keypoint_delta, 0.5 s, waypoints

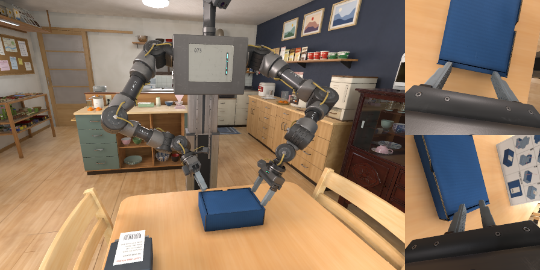R 14 460 723, 48 64 -60, 7 -71 -70, 28. L 243 494 722, -43 90 -8, -17 0 99, 84. Base. Camera 1290, 1 31 95, 100 -2 0

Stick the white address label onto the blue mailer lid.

R420521464468443421462431454 L499512501504501505506502496 B500500500
